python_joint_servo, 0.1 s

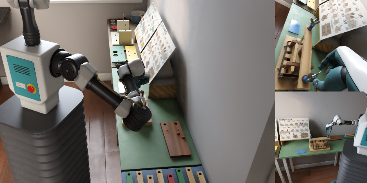R joints -12 62 136 40 -70 35, 388 -324 258, 0 0 -100, 99 12 0, 14, tips 15 26 124, 15 67 126, 6 43 75, -10 40 66, -21 39 60. Torso joints 440. Base. Camera -898 -841 1195, 76 31 -57, 40 -92 3
arm.servo_j([-0.215, 1.077, 2.370, 0.706, -1.216, 0.605])
arm.gripper.move(0.014)
arm.move_thumb(0.015, 0.026, 0.124)
arm.move_index(0.015, 0.067, 0.126)
arm.move_middle(0.006, 0.043, 0.075)
arm.move_ring(-0.010, 0.040, 0.066)
arm.move_little(-0.021, 0.039, 0.060)
torso.move(0.440)
base.move(0.000, 0.000, 0.000)

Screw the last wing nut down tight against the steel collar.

arm.servo_j([-0.299, 1.233, 2.374, 0.735, -1.068, 0.676])
arm.move_index(0.016, 0.067, 0.125)
torso.move(0.439)
